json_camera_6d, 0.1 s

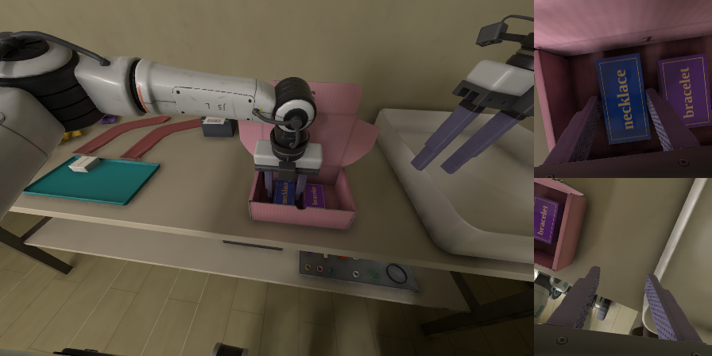R 333 -28 363, -17 71 69, 98 9 15, 60. L 45 39 487, 2 57 82, 99 8 -9, 61. Base. Head 9 43. Camera 389, 0 -73 -68
{"right": {"position": [0.333, -0.028, 0.363], "rotation": [-0.051, -0.702, 0.711, 0.984, 0.085, 0.154], "gripper": 0.060}, "left": {"position": [0.045, 0.039, 0.487], "rotation": [0.118, -0.816, 0.566, 0.993, 0.083, -0.088], "gripper": 0.061}, "base": [0.000, 0.000, 0.000], "head": [0.151, 0.752]}

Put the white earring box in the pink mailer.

{"right": {"position": [0.333, -0.027, 0.362], "rotation": [-0.051, -0.702, 0.710, 0.984, 0.085, 0.154], "gripper": 0.060}, "left": {"position": [0.041, -0.005, 0.447], "rotation": [0.117, -0.817, 0.564, 0.993, 0.081, -0.089], "gripper": 0.077}, "base": [0.000, 0.000, 0.000], "head": [0.150, 0.752]}
